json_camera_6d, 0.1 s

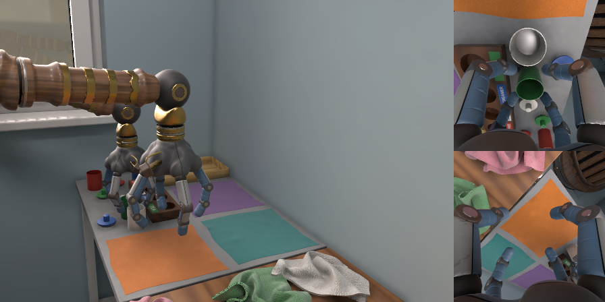R -124 144 881, -3 95 30, -46 -28 84, 110, tips 0 -65 179, 65 0 178, 0 65 178, -64 0 179. L -297 154 1192, -4 95 30, -31 27 -91, 71, tips 0 46 178, 45 0 178, 0 -45 178, -45 0 178. Base. Camera 1341, 3 -95 -30
{"right": {"position": [-0.124, 0.144, 0.881], "rotation": [-0.888, 0.110, -0.446, -0.459, -0.279, 0.844], "gripper": 0.110, "thumb": [0.000, -0.065, 0.179], "index": [0.065, 0.000, 0.178], "middle": [0.000, 0.065, 0.178], "ring": [-0.064, 0.000, 0.179]}, "left": {"position": [-0.297, 0.154, 1.192], "rotation": [0.951, 0.127, -0.280, -0.305, 0.270, -0.913], "gripper": 0.071, "thumb": [0.000, 0.046, 0.178], "index": [0.045, 0.000, 0.178], "middle": [0.000, -0.045, 0.178], "ring": [-0.045, 0.000, 0.178]}, "base": [0.000, 0.000, 0.000]}

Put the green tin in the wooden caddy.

{"right": {"position": [-0.124, 0.144, 0.881], "rotation": [-0.888, 0.110, -0.446, -0.459, -0.279, 0.844], "gripper": 0.110, "thumb": [0.000, -0.064, 0.179], "index": [0.065, 0.000, 0.178], "middle": [0.000, 0.065, 0.178], "ring": [-0.064, 0.000, 0.178]}, "left": {"position": [-0.297, 0.156, 1.192], "rotation": [0.952, 0.125, -0.281, -0.305, 0.271, -0.913], "gripper": 0.072, "thumb": [0.000, 0.046, 0.178], "index": [0.046, 0.000, 0.178], "middle": [0.000, -0.046, 0.178], "ring": [-0.046, 0.000, 0.178]}, "base": [0.000, 0.000, 0.000]}
